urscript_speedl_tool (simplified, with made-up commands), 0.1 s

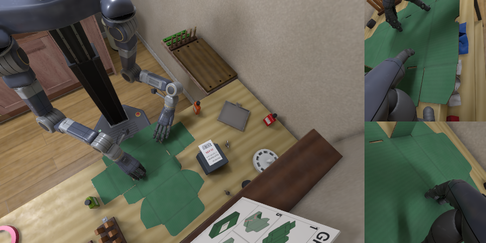R -168 939 181, 2 100 -2, 84 -3 -54, 96, tips 14 -14 122, 21 101 126, 4 109 123, -12 105 122, -28 103 103. L -37 938 415, 0 100 0, 36 0 93, 96, tips 16 -21 107, 27 -144 97, 5 -154 102, -18 -145 98, -38 -123 85. Base. Camera 953, 7 90 42, 100 -7 0

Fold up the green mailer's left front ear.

right: speedl(in_tool([0.000, 0.000, 0.000, 0.00, 0.00, 0.00]), a=5)
right: rq_move(18)
right: set_thumb([0.000, -0.020, -0.002])
right: set_index([-0.001, 0.015, -0.004])
right: set_middle([-0.001, 0.007, -0.010])
right: set_ring([0.000, 0.000, 0.000])
right: set_little([0.000, 0.000, 0.000])
left: speedl(in_tool([0.000, 0.000, 0.000, 0.00, 0.00, 0.00]), a=5)
left: rq_move(0)
left: set_thumb([0.000, 0.000, 0.000])
left: set_index([0.000, 0.000, 0.000])
left: set_middle([0.000, 0.000, 0.000])
left: set_ring([0.000, 0.000, 0.000])
left: set_little([0.000, 0.000, 0.000])
set_base([0.000, 0.000, 0.00])
